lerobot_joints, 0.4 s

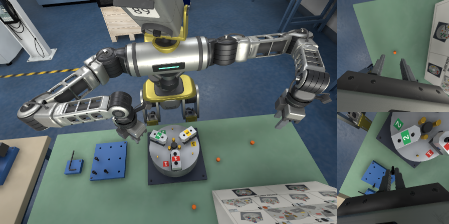R joints 84 49 -75 136 -85 100 -53, 295 -155 174, 0 0 -100, 64 76 0, 12. L joints 106 98 -96 126 -86 100 -82, 289 400 182, 0 0 -100, 93 -36 0, 42. Torso joints 394. Base. Camera 610 -21 757, -59 0 -81, 9 99 -6
{"right_j1.pos": 84.1, "right_j2.pos": 49.4, "right_j3.pos": -75.2, "right_j4.pos": 136.0, "right_j5.pos": -85.3, "right_j6.pos": 100.2, "right_j7.pos": -53.4, "right_grip.pos": 11, "left_j1.pos": 106.1, "left_j2.pos": 97.5, "left_j3.pos": -95.5, "left_j4.pos": 126.1, "left_j5.pos": -85.6, "left_j6.pos": 99.9, "left_j7.pos": -82.2, "left_grip.pos": 38, "t1.pos": 393.8, "forward.pos": 0.0, "left.pos": 0.0, "turn_left.pos": 0.0}

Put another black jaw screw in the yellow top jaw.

{"right_j1.pos": 88.8, "right_j2.pos": 36.3, "right_j3.pos": -77.9, "right_j4.pos": 132.0, "right_j5.pos": -83.3, "right_j6.pos": 99.4, "right_j7.pos": -78.6, "right_grip.pos": 0, "left_j1.pos": 105.8, "left_j2.pos": 97.7, "left_j3.pos": -95.9, "left_j4.pos": 126.2, "left_j5.pos": -86.0, "left_j6.pos": 99.2, "left_j7.pos": -82.3, "left_grip.pos": 38, "t1.pos": 397.0, "forward.pos": -0.2, "left.pos": 0.0, "turn_left.pos": 0.0}
